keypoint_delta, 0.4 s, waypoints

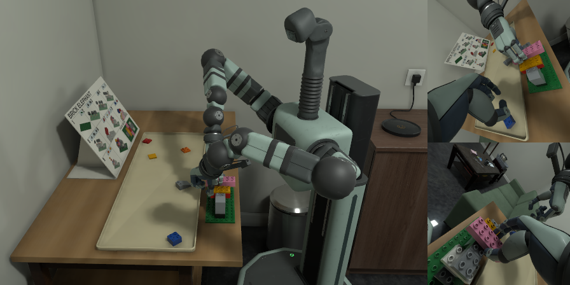R 13 696 1038, 0 100 -1, 1 -1 -100, 32, tips 13 17 105, 20 61 105, 5 61 105, -8 36 47. L -26 650 896, 0 100 0, 55 0 -83, 6, tips 14 -26 90, 15 -53 92, 5 -37 62, -8 -34 56. Base. Camera 1586, 0 48 88, 100 0 0

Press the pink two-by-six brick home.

R504484490500500503500500494t499498500i500501500m500502500r500498505 L500500500503500496498500504t500500500i500500500m500500500r500500500 B500500500
